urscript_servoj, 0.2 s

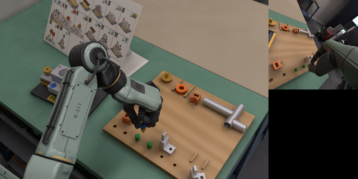R joints -3 5 111 -39 -105 53, 515 -97 129, -12 -7 -99, 40 -92 1, 1, tips 20 42 148, 22 70 150, 8 54 76, -13 52 67. Torso joints 807. Base. Camera 15 -265 819, 64 25 -73, 36 -93 -1
servoj([-0.0600, 0.0924, 1.9394, -0.6879, -1.8307, 0.9255])
rq_move(254)
set_thumb([0.020, 0.042, 0.148])
set_index([0.022, 0.070, 0.150])
set_middle([0.008, 0.054, 0.076])
set_ring([-0.013, 0.052, 0.067])
set_torso([0.807])
set_base([0.000, 0.000, 0.0000])

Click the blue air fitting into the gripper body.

servoj([-0.1017, 0.0678, 1.9781, -0.6569, -1.7779, 0.8336])
rq_move(255)
set_thumb([0.021, 0.048, 0.147])
set_index([0.023, 0.063, 0.148])
set_ring([-0.013, 0.051, 0.068])
set_base([0.000, 0.000, 0.0001])
